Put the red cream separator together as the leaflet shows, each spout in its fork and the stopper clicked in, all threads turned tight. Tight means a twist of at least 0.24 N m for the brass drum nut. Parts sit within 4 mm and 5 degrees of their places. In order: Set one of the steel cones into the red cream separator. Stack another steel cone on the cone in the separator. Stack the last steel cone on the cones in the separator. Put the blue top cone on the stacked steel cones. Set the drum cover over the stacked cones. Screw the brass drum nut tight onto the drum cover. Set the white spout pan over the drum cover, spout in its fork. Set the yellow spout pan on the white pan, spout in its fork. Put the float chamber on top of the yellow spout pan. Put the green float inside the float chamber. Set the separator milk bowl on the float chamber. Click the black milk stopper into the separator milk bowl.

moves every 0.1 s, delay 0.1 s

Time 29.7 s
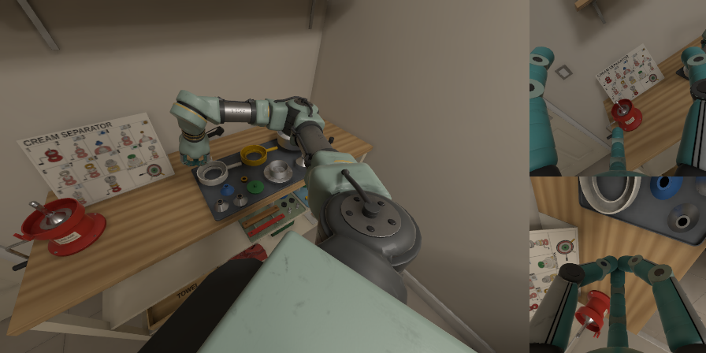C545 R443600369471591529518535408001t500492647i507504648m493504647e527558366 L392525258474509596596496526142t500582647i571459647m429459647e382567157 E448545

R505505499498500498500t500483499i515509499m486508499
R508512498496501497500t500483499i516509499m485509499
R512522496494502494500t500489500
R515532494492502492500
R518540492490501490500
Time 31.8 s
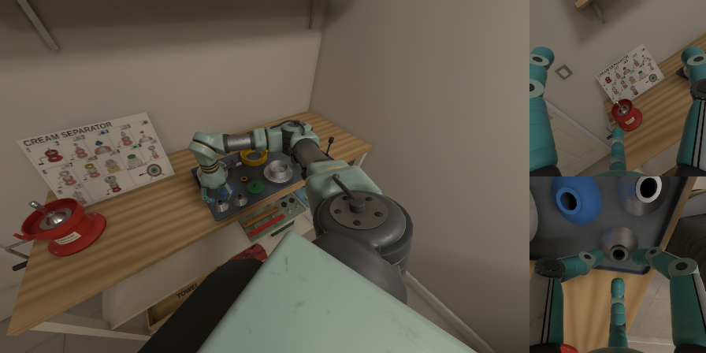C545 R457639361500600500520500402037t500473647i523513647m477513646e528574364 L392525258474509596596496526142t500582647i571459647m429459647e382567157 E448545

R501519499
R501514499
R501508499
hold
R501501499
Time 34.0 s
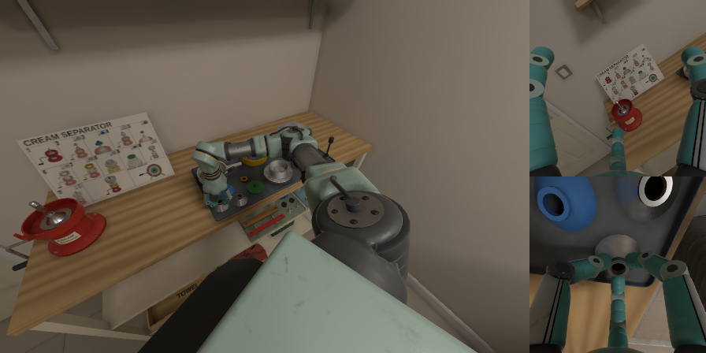C545 R457644361500600500520500402020t500483646i516509646m483510646e527577363 L392525258474509596596496526142t500582647i571459647m429459647e382567157 E448545

R493462505505500505500
R488449509509500508500i489493494
R484440512512499510500
R480434514514498512500
R477431514515498514500
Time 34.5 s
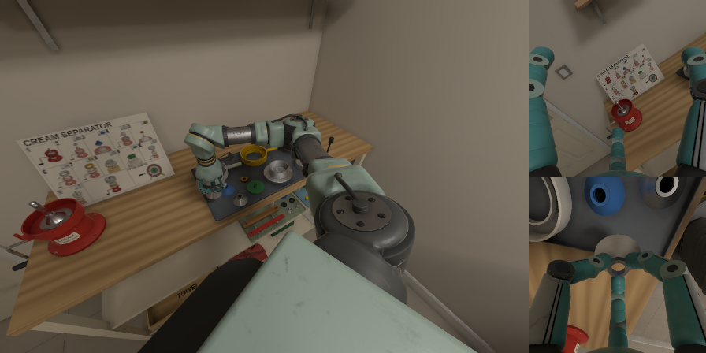C545 R450620366486598516520518404020t500483646i516509646m483510646e528567365 L392525258474509596596496526142t500582647i571459647m429459647e382567157 E448545

R476431513515498514500
R475432512515498514500
R475438510514498513500
R477446507512498512500
R482460504509498509500
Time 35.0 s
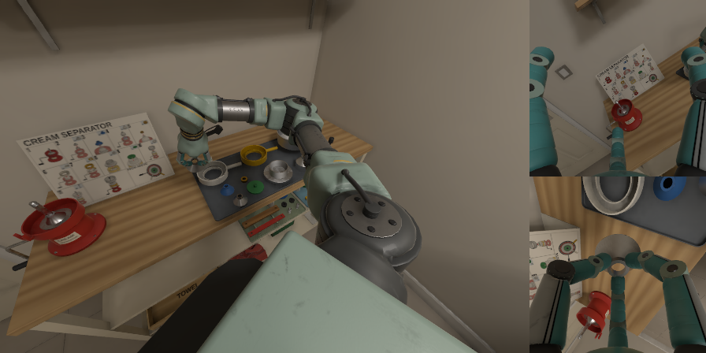C545 R440595371468589533517540410020t500483646i516509646m483510646e525556366 L392525258474509596596496526142t500582647i571459647m429459647e382567157 E448545

R487472502506498506500
R493485501
R498492500502499502500
hold
hold
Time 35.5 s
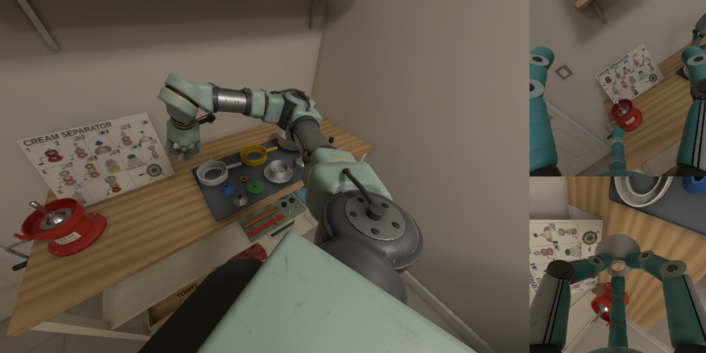C545 R436588372463585538516546413020t500483646i516509646m483510646e524554366 L392525258474509596596496526142t500582647i571459647m429459647e382567157 E448545

hold
Ri488493494m513493494 B502501503
B509505510
B520510520
B530516531
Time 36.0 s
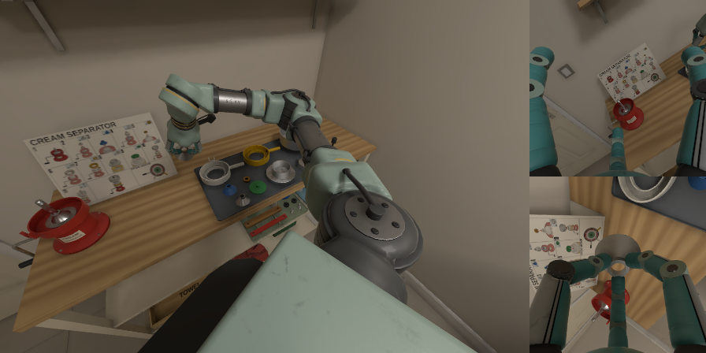C545 R435587372462584538516546413020t500483646i516509646m483510646e521554367 L391525258474509596596497526142t500582647i571459647m429459647e379567157 E448545

R493501499 B537521540
B543525546
B547527550
B549528552
B548527552
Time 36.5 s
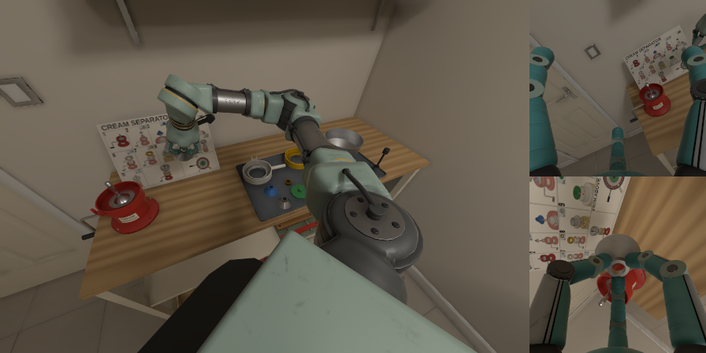C545 R436588372463585537517546413020t500483646i516509646m483510646e524554366 L392526258474509596596496526142t500582647i571459647m429459647e382567157 E448545

B544525548
B539522542
B532518534
B523513525
B513507514
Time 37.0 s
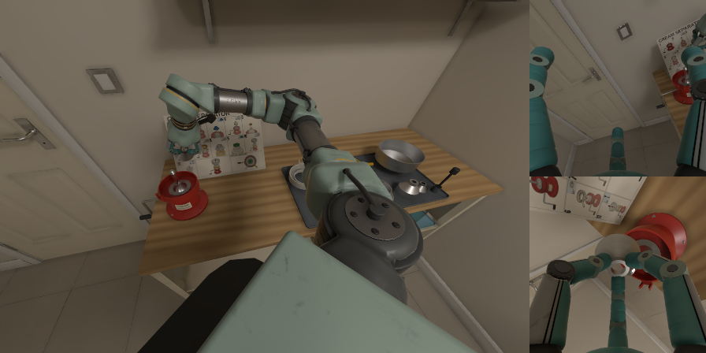C545 R437588371463585538517546413020t500483646i516509646m483510646e527554366 L393526258474509596596496526142t500582647i571459647m429459647e384567156 E448545

hold
hold
Ri487494494
hold
hold
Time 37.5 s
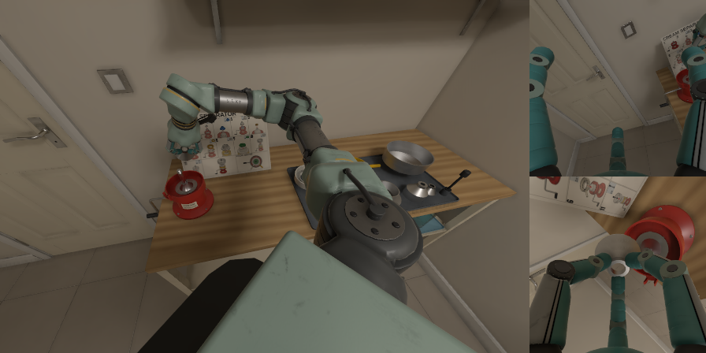C545 R436587372462585538516546413020t500483646i516509646m483510646e523554366 L392525258474509596596497526142t500582647i571459647m429459647e381567157 E448545

hold
hold
hold
hold
hold
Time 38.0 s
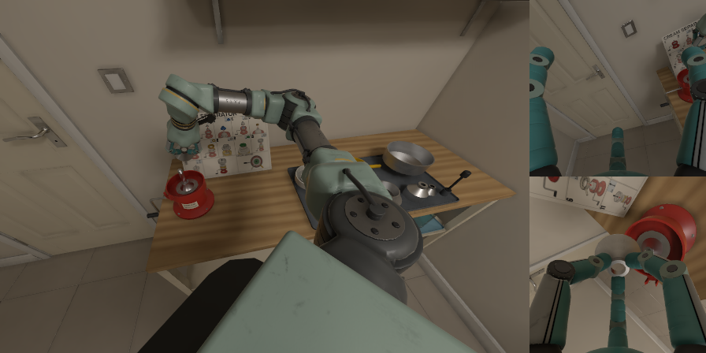C545 R436588372463585538516546413020t500483646i516509646m483510646e524554366 L392525258474509596596496526142t500582647i571459647m429459647e382567157 E448545

hold
hold
R498500497498499498500
R495501495495498495500
R490503493490497490500
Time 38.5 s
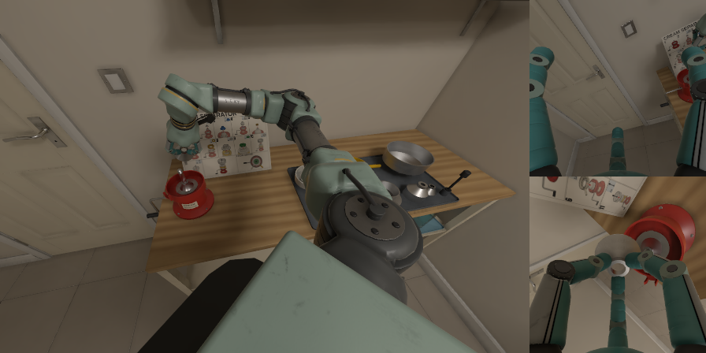C545 R435588371464586535518543412020t500483646i515509646m483510646e523553366 L392525258474509596596496526142t500582647i571459647m429459647e382567157 E448545

R486505492486497486500
R484508491482496481500
R484511491479496478500
R486511492480497479500
R489511494483498482500
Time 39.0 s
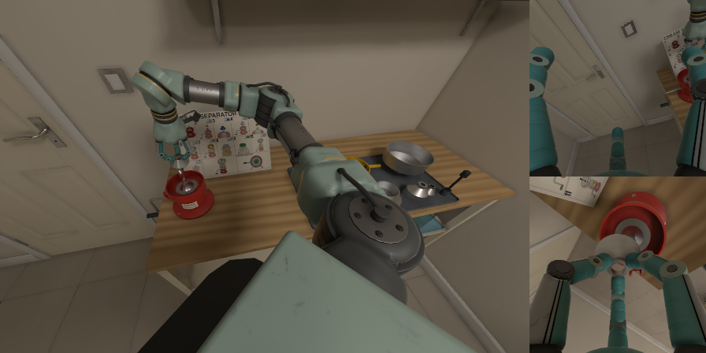C545 R429593367489599509531512406020t500483646i515509646m483510646e505548362 L392525258474509596596496526142t500582647i571459647m429459647e382567157 E448545

R493508496488499488500
R497506498492499493500
R500503499
hold
hold
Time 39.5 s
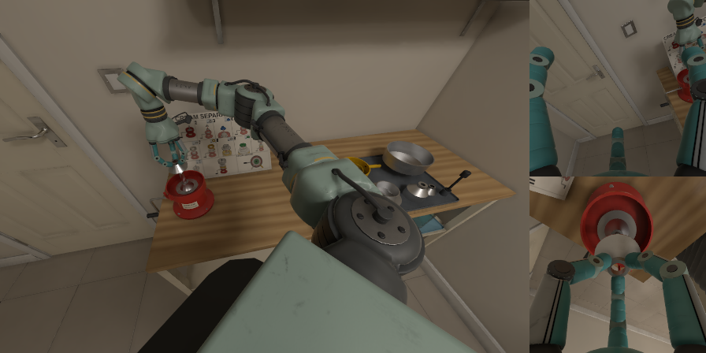C545 R427596366500600496533496406020t500483646i515509646m483510646e496547359 L392525258474509596596496526142t500582647i571459647m429459647e382567157 E448545

R501499500
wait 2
R501500500
R502502500500500499500
R502506500
R502510499501500499500
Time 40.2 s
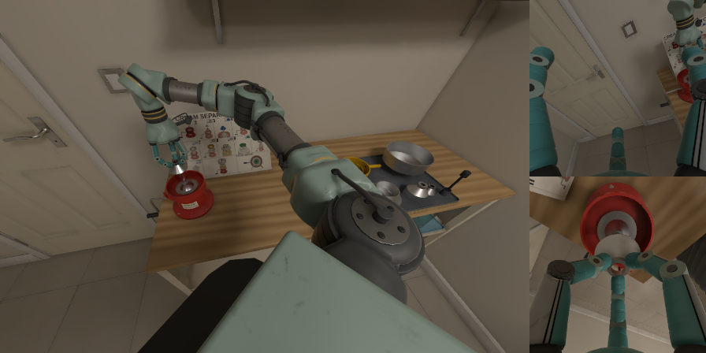C545 R427597366501600496533496406020t500483646i515509646m483510646e496547359 L392525258474509596596496526142t500582647i571459647m429459647e382567157 E448545

R501516499
R501520499
R501524500
R502525500
R502527500
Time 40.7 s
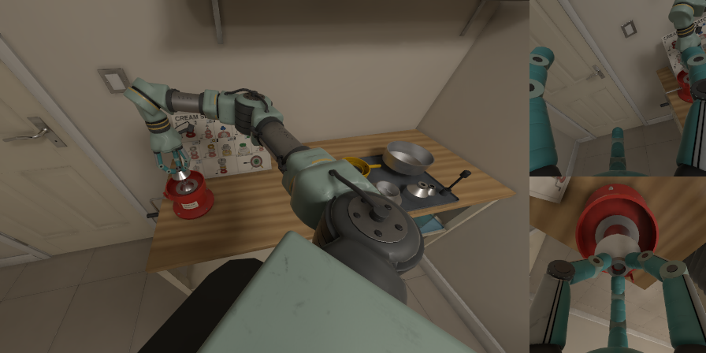C545 R427606366502600497533497406020t500483646i515509646m483510646e496553359 L392525258474509596596496526142t500582647i571459647m429459647e382567157 E448545

R502527500
R501526500
R501522499
R501516499
R502511499
